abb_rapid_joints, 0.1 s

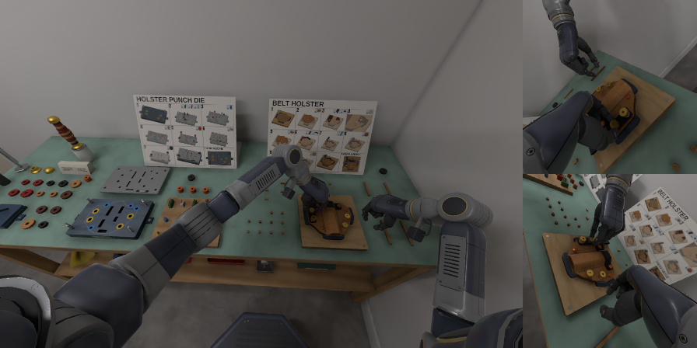R joints 77 29 -52 99 55 -92 -47, 432 -334 71, 0 1 -100, 79 61 0, 12, tips 15 28 124, 15 65 125, 7 43 74, -10 40 66, -22 39 59. L joints -14 55 -40 48 64 -76 -62, 488 -155 50, 0 1 -100, 22 98 1, 5, tips 16 -34 123, 15 -63 125, 7 -45 63, -9 -41 57, -22 -42 51. Torso joints 600. Base. Head 3 48. Camera 113 2 640, 67 4 -74, 5 -100 0
T_ROB_R: MoveAbsJ [76.7,29.2,-51.8,99.0,54.8,-91.9,-47.3], vmax, fine, tool0;
T_ROB_R: g_MoveTo 11.6;
T_ROB_R: Set_thumb [15.0,27.7,124.1];
T_ROB_R: Set_index [15.0,65.3,125.5];
T_ROB_R: Set_middle [6.6,43.3,74.0];
T_ROB_R: Set_ring [-9.9,40.2,66.0];
T_ROB_R: Set_little [-21.6,39.1,59.4];
T_ROB_L: MoveAbsJ [-14.3,55.4,-40.3,47.6,64.4,-76.3,-62.5], vmax, fine, tool0;
T_ROB_L: g_MoveTo 5.5;
T_ROB_L: Set_thumb [15.5,-33.7,123.3];
T_ROB_L: Set_index [15.4,-63.5,124.7];
T_ROB_L: Set_middle [6.5,-44.8,62.6];
T_ROB_L: Set_ring [-9.4,-40.8,57.1];
T_ROB_L: Set_little [-21.8,-42.0,51.3];
Set_torso [600.1];
Set_base [0.0,0.0,0.0];
Set_head [3.0,48.0];

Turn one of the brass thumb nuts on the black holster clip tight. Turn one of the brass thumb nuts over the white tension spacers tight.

T_ROB_R: MoveAbsJ [76.6,29.3,-51.8,98.8,54.9,-91.8,-47.4], vmax, fine, tool0;
T_ROB_R: g_MoveTo 11.2;
T_ROB_R: Set_thumb [14.9,28.1,124.3];
T_ROB_R: Set_index [14.8,65.2,125.5];
T_ROB_R: Set_middle [6.5,43.4,74.2];
T_ROB_R: Set_ring [-10.0,40.1,65.5];
T_ROB_R: Set_little [-21.1,39.1,59.1];
T_ROB_L: MoveAbsJ [-10.7,47.4,-42.1,63.4,48.5,-68.7,-31.3], vmax, fine, tool0;
T_ROB_L: g_MoveTo 4.7;
T_ROB_L: Set_thumb [16.2,-34.2,123.1];
T_ROB_L: Set_index [15.5,-62.9,124.5];
T_ROB_L: Set_ring [-10.0,-41.4,56.6];
T_ROB_L: Set_little [-21.2,-41.2,51.5];
Set_base [0.1,-0.1,0.0];
Set_head [3.1,48.0];
